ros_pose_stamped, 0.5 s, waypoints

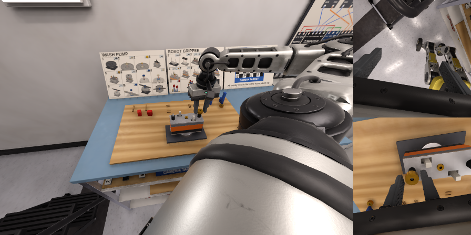R 258 -430 162, 0 0 -100, 61 79 0, 32. L 288 365 388, 0 0 -100, 0 -100 0, 110. Base. Head -51 45. Camera 92 -63 502, 45 -55 -70, -77 -63 0
right_pose: {position: {x: 0.2582, y: -0.4301, z: 0.1618}, orientation: {x: -0.324, y: -0.946, z: -0.001, w: 0.000}}
right_gripper: {position: 0.0318}
left_pose: {position: {x: 0.2881, y: 0.3647, z: 0.3878}, orientation: {x: 1.000, y: 0.001, z: 0.000, w: 0.000}}
left_gripper: {position: 0.1100}
base: {forward: 0.0000, left: 0.0000, turn_left: 0.000}
head: {pan: -0.885, tilt: 0.781}

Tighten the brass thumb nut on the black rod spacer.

right_pose: {position: {x: 0.2585, y: -0.4307, z: 0.1618}, orientation: {x: 0.011, y: -1.000, z: 0.000, w: -0.001}}
right_gripper: {position: 0.0118}
left_pose: {position: {x: 0.2880, y: 0.3647, z: 0.3877}, orientation: {x: 1.000, y: 0.001, z: 0.000, w: 0.000}}
